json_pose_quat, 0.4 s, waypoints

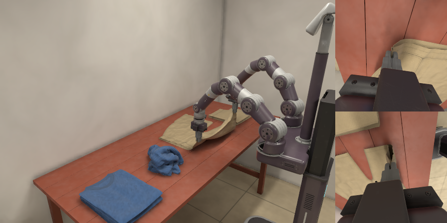R 469 -319 965, 0 1 -100, -99 10 0, 3. L 523 102 893, -1 0 -100, 100 -6 -1, 5. Base. Camera -223 1387 1690, 57 -73 -38, -79 -61 -2
{"right": {"position": [0.469, -0.319, 0.965], "rotation": [0.002, -0.670, 0.743, 0.003], "gripper": 0.003}, "left": {"position": [0.523, 0.102, 0.893], "rotation": [0.002, -0.728, -0.686, 0.004], "gripper": 0.005}, "base": [0.000, 0.000, 0.000]}

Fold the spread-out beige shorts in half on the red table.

{"right": {"position": [0.467, -0.318, 0.967], "rotation": [0.003, -0.668, 0.744, 0.003], "gripper": 0.000}, "left": {"position": [0.522, 0.103, 0.894], "rotation": [0.003, -0.726, -0.688, 0.002], "gripper": 0.000}, "base": [0.028, -0.008, 0.011]}
